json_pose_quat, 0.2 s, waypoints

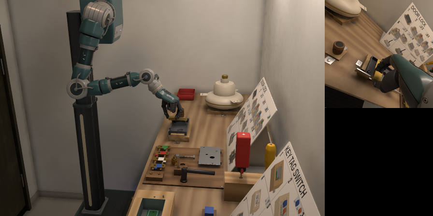R 402 -202 64, 4 -6 -100, 100 -5 5, 24, tips 15 29 124, 24 67 126, 6 69 125, -10 43 56, -22 42 51. Base. Camera 611 -1783 693, -15 93 -35, 99 15 -2
{"arm": {"position": [0.402, -0.202, 0.064], "rotation": [0.035, 0.726, 0.687, -0.004], "gripper": 0.024, "thumb": [0.015, 0.029, 0.124], "index": [0.024, 0.067, 0.126], "middle": [0.006, 0.069, 0.125], "ring": [-0.010, 0.043, 0.056], "little": [-0.022, 0.042, 0.051]}, "base": [0.000, 0.000, 0.000]}

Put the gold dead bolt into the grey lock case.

{"arm": {"position": [0.403, -0.201, 0.064], "rotation": [0.036, 0.723, 0.690, -0.002], "gripper": 0.010, "thumb": [0.018, 0.057, 0.114], "index": [0.022, 0.052, 0.121], "middle": [0.005, 0.056, 0.120], "ring": [-0.010, 0.044, 0.056]}}
